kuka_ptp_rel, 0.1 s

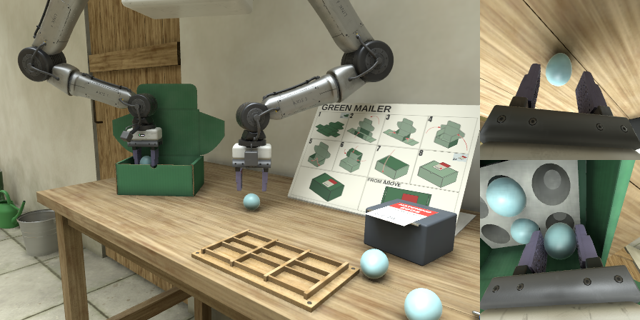R joints -12 46 -94 117 -13 -72 -91, -80 -187 83, -5 -1 -100, 14 -99 0, 42. L joints -22 39 -58 115 0 -71 73, 62 178 62, 0 0 -100, -13 99 0, 52. Torso joints 602. Base. Camera 938 347 291, -96 -22 -18, -22 97 0

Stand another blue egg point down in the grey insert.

R: PTP_REL {A1 0.17, A2 -0.53, A3 0.12, A4 -1.48, A5 0.20, A6 0.97, A7 0.07}
R: GRIP(36.8)
L: PTP_REL {A1 0.32, A2 -0.58, A3 0.02, A4 -1.76, A5 0.06, A6 1.14, A7 -0.24}
